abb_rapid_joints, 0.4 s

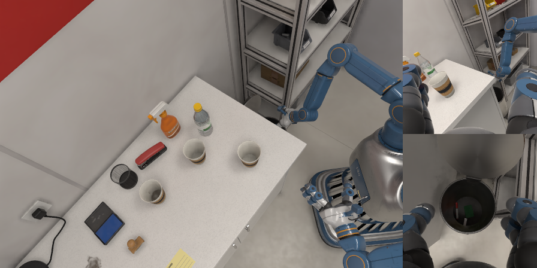R joints 60 66 28 112 19 -54 38, 452 -415 600, 53 -38 -76, -59 -81 0, 89, tips 0 -57 116, 15 55 118, -15 55 117. L joints -2 14 -19 109 68 88 -55, 432 117 1129, 11 -99 -7, -94 -8 -32, 115, tips 0 72 116, 15 -71 117, -15 -71 117. Torso joints 71. Camera 685 332 2076, 12 -44 -89, -98 8 -17
T_ROB_R: MoveAbsJ [60.5,66.3,27.5,111.6,18.7,-54.2,38.4], vmax, fine, tool0;
T_ROB_R: g_MoveTo 88.9;
T_ROB_R: Set_thumb [0.0,-56.5,116.0];
T_ROB_R: Set_index [15.4,54.7,117.7];
T_ROB_R: Set_middle [-15.4,55.2,117.5];
T_ROB_L: MoveAbsJ [-1.7,13.7,-19.2,108.7,68.4,87.7,-54.7], vmax, fine, tool0;
T_ROB_L: g_MoveTo 114.6;
T_ROB_L: Set_thumb [0.0,72.0,115.6];
T_ROB_L: Set_index [15.2,-70.7,117.3];
T_ROB_L: Set_middle [-15.2,-70.7,117.3];
Set_torso [70.9];

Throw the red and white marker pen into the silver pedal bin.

T_ROB_R: MoveAbsJ [60.3,64.2,28.1,114.3,19.9,-55.1,38.6], vmax, fine, tool0;
T_ROB_R: g_MoveTo 89.8;
T_ROB_R: Set_thumb [0.0,-56.3,116.0];
T_ROB_R: Set_index [15.4,55.3,117.7];
T_ROB_R: Set_middle [-15.4,55.4,117.4];
